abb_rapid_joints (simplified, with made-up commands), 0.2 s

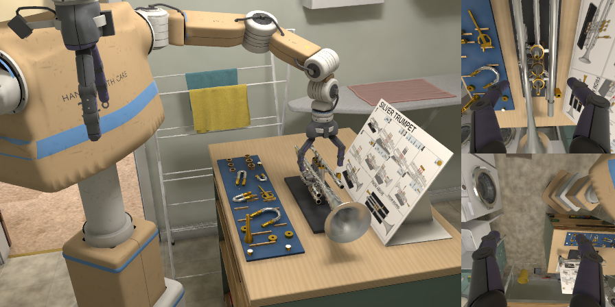R joints 163 27 -124 106 -84 61 28, 296 -258 569, 0 0 -100, -57 82 0, 126, tips 0 -74 146, 0 74 147. L joints 83 42 -111 57 -65 9 -38, 445 451 150, 1 1 -100, 83 56 1, 100, tips 0 58 146, 0 -58 147. Torso joints 717. Base. Camera 728 -716 784, -40 80 -44, 91 42 -6
T_ROB_R: MoveAbsJ [162.9,26.8,-124.1,105.9,-83.7,60.7,27.6], v10, fine, tool0;
T_ROB_R: g_MoveTo 126.1;
T_ROB_R: Set_thumb [0.0,-74.4,146.1];
T_ROB_R: Set_index [0.0,73.6,146.7];
T_ROB_L: MoveAbsJ [83.3,41.9,-111.2,57.3,-65.1,8.5,-37.7], v10, fine, tool0;
T_ROB_L: g_MoveTo 99.6;
T_ROB_L: Set_thumb [0.0,58.5,146.3];
T_ROB_L: Set_index [0.0,-57.8,146.5];
Set_torso [717.5];
Set_base [0.0,0.0,0.0];

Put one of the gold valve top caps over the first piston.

T_ROB_R: MoveAbsJ [162.7,26.8,-124.2,105.8,-83.6,60.6,27.6], v10, fine, tool0;
T_ROB_L: MoveAbsJ [88.1,46.1,-107.8,69.8,-71.5,5.0,-30.7], v300, fine, tool0;
T_ROB_L: g_MoveTo 75.7;
T_ROB_L: Set_thumb [0.0,45.7,146.3];
T_ROB_L: Set_index [0.0,-45.4,146.5];
Set_base [0.1,-0.1,0.0];
